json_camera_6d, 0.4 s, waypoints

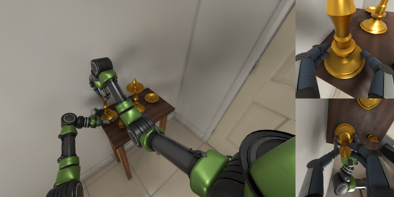R -269 -7 744, 0 74 67, 84 37 -41, 21, tips 0 -20 145, 12 18 146, -12 18 146. L -270 113 841, 41 -19 89, 85 42 -30, 79, tips 0 49 145, 12 -46 147, -12 -49 146. Base. Camera 1478, 0 -74 -67
{"right": {"position": [-0.269, -0.007, 0.744], "rotation": [0.548, -0.557, 0.624, 0.836, 0.368, -0.407], "gripper": 0.021, "thumb": [0.000, -0.020, 0.145], "index": [0.012, 0.018, 0.146], "middle": [-0.012, 0.018, 0.146]}, "left": {"position": [-0.270, 0.113, 0.841], "rotation": [0.323, -0.886, -0.332, 0.854, 0.424, -0.300], "gripper": 0.079, "thumb": [0.000, 0.049, 0.145], "index": [0.012, -0.046, 0.147], "middle": [-0.012, -0.049, 0.146]}, "base": [0.000, 0.000, 0.000]}

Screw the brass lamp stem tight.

{"right": {"position": [-0.270, -0.007, 0.743], "rotation": [0.582, -0.544, 0.604, 0.813, 0.392, -0.430], "gripper": 0.007, "thumb": [0.000, -0.019, 0.144], "index": [0.012, 0.018, 0.146], "middle": [-0.012, 0.017, 0.146]}, "left": {"position": [-0.270, 0.116, 0.843], "rotation": [0.326, -0.887, -0.327, 0.855, 0.424, -0.300], "gripper": 0.079, "thumb": [0.000, 0.049, 0.146], "index": [0.012, -0.046, 0.147], "middle": [-0.012, -0.047, 0.147]}, "base": [0.000, 0.000, 0.000]}
